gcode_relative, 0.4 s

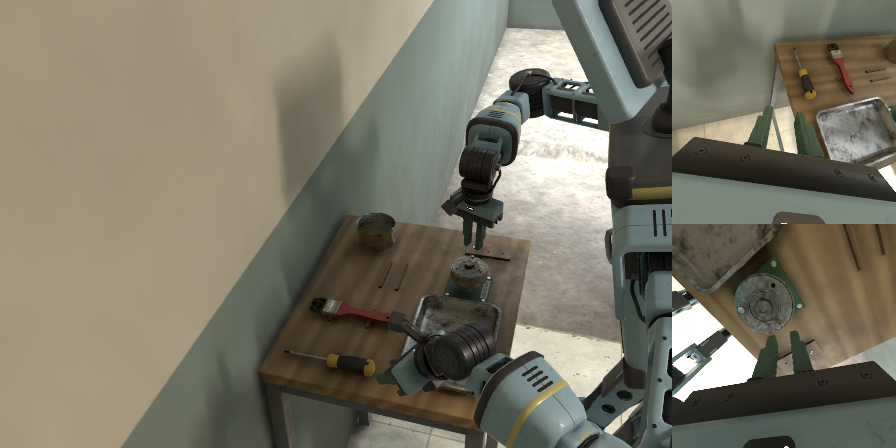R 377 -131 105, 0 0 -100, 93 -36 0, 19. L 438 366 179, 64 -30 -71, -42 -91 0, 31. Base. Camera 209 1133 1053, 30 -76 -57, -94 -33 -7

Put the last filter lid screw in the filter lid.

T1 G91 G1 X5.7 Y-67.2 Z-18.7 A-0.1 B0.0 C-9.3 S19.3
